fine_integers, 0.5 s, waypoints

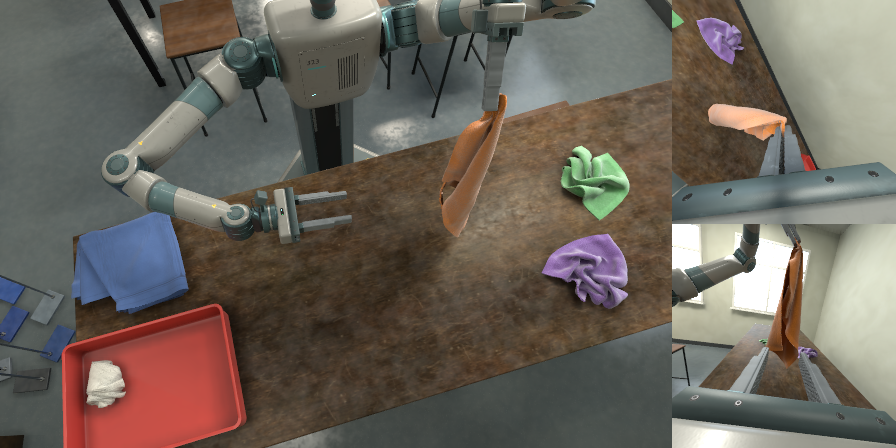R 555 -93 277, 10 99 -8, 99 -10 2, 56. L 571 191 580, 62 -17 -77, 71 -28 64, 4. Base. Camera 1010 -204 1238, -40 8 -91, 27 96 -4
55493,-9336,27691,-13334,-12266,-12547,5572,57116,19086,58003,20841,14547,5928,350,0,0,0

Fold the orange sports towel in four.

55023,1600,28714,-11870,-9881,-14484,4983,57136,19141,58000,20820,14560,5929,0,0,-22,0
